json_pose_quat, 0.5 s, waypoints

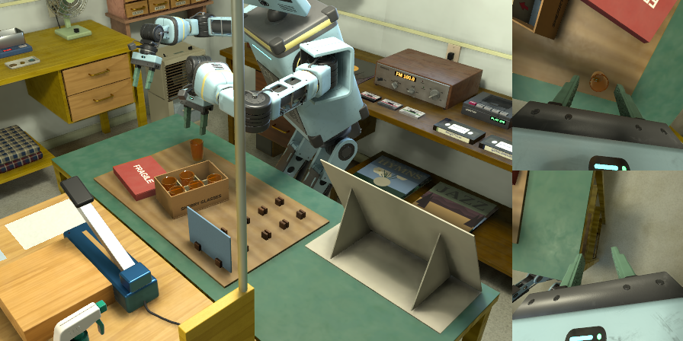R 532 -325 131, 37 33 -87, 66 -75 0, 50. L 450 118 136, 15 7 -99, 43 -90 0, 65. Base. Camera 874 1667 966, -33 -78 -53, -92 39 0
{"right": {"position": [0.532, -0.325, 0.131], "rotation": [0.092, -0.904, -0.340, -0.242], "gripper": 0.050}, "left": {"position": [0.450, 0.118, 0.136], "rotation": [0.019, -0.972, -0.220, -0.084], "gripper": 0.065}, "base": [0.000, 0.000, 0.000]}

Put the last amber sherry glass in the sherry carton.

{"left": {"position": [0.443, 0.105, 0.128], "rotation": [0.018, -0.974, -0.207, -0.084]}}
